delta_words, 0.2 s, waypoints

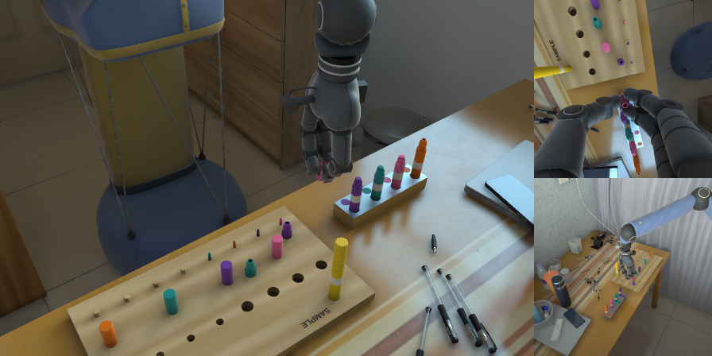R 98 525 666, -2 100 5, -32 -6 95, 1, tips 0 -14 176, 15 10 178, -15 10 178. Base. Camera 686, 0 64 77, 100 0 0

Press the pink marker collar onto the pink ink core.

R right 49 up 5 away 29 ccw 7 close 1t500504498i500497499m500497498 B500500500
